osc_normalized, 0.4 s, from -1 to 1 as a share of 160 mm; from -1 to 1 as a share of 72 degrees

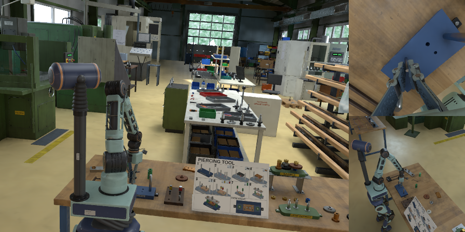R 341 -40 75, 0 1 -100, -53 -85 0, 9. Base. Camera -1385 -309 906, 97 3 -23, 4 -100 8

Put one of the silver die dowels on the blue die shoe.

[-0.011, -0.012, 0.000, 0.000, 0.000, 0.000, 1.00, 0.000, 0.000, 0.000]
